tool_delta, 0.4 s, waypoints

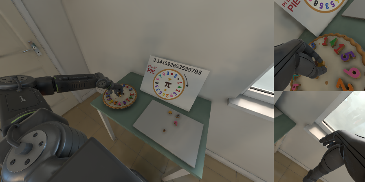R 528 259 124, 0 100 0, 57 0 82, 81, tips 13 -10 103, 18 89 104, 3 90 105, -11 90 102, -24 88 86. L -127 502 485, 1 100 0, -73 0 -69, 3, tips 12 -29 104, 13 -53 105, 5 -37 56, -8 -35 50, -18 -34 46. Base. Camera 588, 0 69 72, 100 0 0

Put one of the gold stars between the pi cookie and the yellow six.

R500500500 L475522510499499511498t501493498i501506498m500500501r500500500l500500500 B500500500
